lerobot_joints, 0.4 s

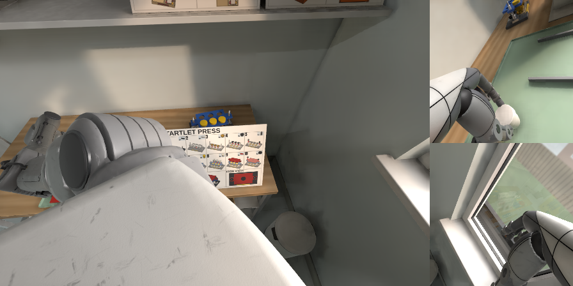R joints 90 74 -41 103 -95 101 -132, 544 -239 679, 0 0 -100, 100 0 0, 104, tips 9 -10 133, 25 112 135, 7 113 135, -11 113 131. L joints -44 39 61 51 98 -68 -84, -135 800 57, 0 0 -100, -96 -28 0, 21, tips 14 -24 134, 16 -74 135, 7 -48 69, -11 -46 61. Torso joints 897. Base. Head 58 53. Camera 91 65 788, 32 51 -80, 84 -54 0
{"right_j1.pos": 90.0, "right_j2.pos": 74.2, "right_j3.pos": -40.8, "right_j4.pos": 103.2, "right_j5.pos": -95.1, "right_j6.pos": 100.9, "right_j7.pos": -131.9, "right_grip.pos": 100, "right_thumb_x.pos": 8.8, "right_thumb_y.pos": -9.9, "right_thumb_z.pos": 133.1, "right_index_x.pos": 24.9, "right_index_y.pos": 112.3, "right_index_z.pos": 134.9, "right_middle_x.pos": 6.5, "right_middle_y.pos": 112.7, "right_middle_z.pos": 135.3, "right_ring_x.pos": -11.4, "right_ring_y.pos": 113.1, "right_ring_z.pos": 131.3, "left_j1.pos": -44.3, "left_j2.pos": 38.8, "left_j3.pos": 60.6, "left_j4.pos": 50.6, "left_j5.pos": 97.8, "left_j6.pos": -68.2, "left_j7.pos": -84.0, "left_grip.pos": 20, "left_thumb_x.pos": 14.1, "left_thumb_y.pos": -23.6, "left_thumb_z.pos": 134.0, "left_index_x.pos": 16.3, "left_index_y.pos": -74.3, "left_index_z.pos": 135.2, "left_middle_x.pos": 6.7, "left_middle_y.pos": -47.7, "left_middle_z.pos": 68.6, "left_ring_x.pos": -10.9, "left_ring_y.pos": -45.6, "left_ring_z.pos": 60.6, "t1.pos": 897.3, "forward.pos": 0.0, "left.pos": 0.0, "turn_left.pos": 0.0, "pan.pos": 57.6, "tilt.pos": 52.8}

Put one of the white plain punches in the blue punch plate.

{"right_j1.pos": 89.9, "right_j2.pos": 74.2, "right_j3.pos": -40.8, "right_j4.pos": 103.2, "right_j5.pos": -95.2, "right_j6.pos": 100.9, "right_j7.pos": -131.8, "right_grip.pos": 100, "right_thumb_x.pos": 8.8, "right_thumb_y.pos": -9.9, "right_thumb_z.pos": 133.1, "right_index_x.pos": 24.9, "right_index_y.pos": 112.2, "right_index_z.pos": 134.9, "right_middle_x.pos": 6.5, "right_middle_y.pos": 112.7, "right_middle_z.pos": 135.4, "right_ring_x.pos": -11.4, "right_ring_y.pos": 113.0, "right_ring_z.pos": 131.4, "left_j1.pos": -47.9, "left_j2.pos": 35.9, "left_j3.pos": 56.3, "left_j4.pos": 71.2, "left_j5.pos": 95.2, "left_j6.pos": -64.7, "left_j7.pos": -70.2, "left_grip.pos": 6, "left_thumb_x.pos": 15.1, "left_thumb_y.pos": -38.4, "left_thumb_z.pos": 131.1, "left_index_x.pos": 18.2, "left_index_y.pos": -59.7, "left_index_z.pos": 131.4, "left_middle_x.pos": 6.7, "left_middle_y.pos": -48.1, "left_middle_z.pos": 68.0, "left_ring_x.pos": -10.9, "left_ring_y.pos": -46.4, "left_ring_z.pos": 60.3, "t1.pos": 898.2, "forward.pos": 0.0, "left.pos": 0.0, "turn_left.pos": 0.0, "pan.pos": 57.6, "tilt.pos": 52.7}
